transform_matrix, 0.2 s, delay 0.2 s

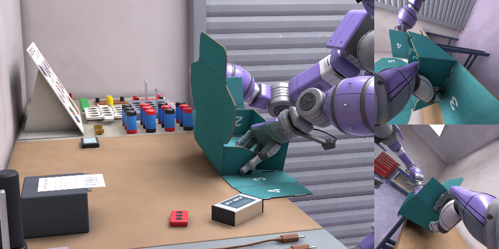R 531 -186 937, 16 65 -74, 7 75 66, 32, tips 15 23 124, 21 70 125, 3 70 126, -12 71 122. L 545 98 841, 69 0 -72, -2 100 -2, 0, tips 14 -32 126, 22 -44 123, 5 -46 122, -12 -49 121. Base. Camera 945 1241 1197, -22 -95 -21, -97 23 -1
right matrix: -0.984 0.070 0.164 0.531 0.161 0.745 0.647 -0.186 -0.077 0.663 -0.744 0.937; gripper: 0.032; thumb: 0.015 0.023 0.124; index: 0.021 0.070 0.125; middle: 0.003 0.070 0.126; ring: -0.012 0.071 0.122
left matrix: -0.719 -0.017 0.695 0.545 -0.023 1.000 0.001 0.098 -0.694 -0.015 -0.719 0.841; gripper: 0.000; thumb: 0.014 -0.032 0.126; index: 0.022 -0.044 0.123; middle: 0.005 -0.046 0.122; ring: -0.012 -0.049 0.121
base: 0.000 0.000 0.000

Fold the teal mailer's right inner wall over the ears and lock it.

right matrix: -0.981 -0.073 0.180 0.558 0.027 0.865 0.501 -0.136 -0.192 0.497 -0.846 0.947; gripper: 0.033; index: 0.021 0.069 0.125; middle: 0.003 0.072 0.126
left matrix: -0.727 -0.020 0.686 0.546 -0.019 1.000 0.008 0.101 -0.686 -0.007 -0.728 0.827; thumb: 0.018 -0.059 0.116; index: 0.020 -0.038 0.120; middle: 0.004 -0.045 0.122; ring: -0.012 -0.048 0.120
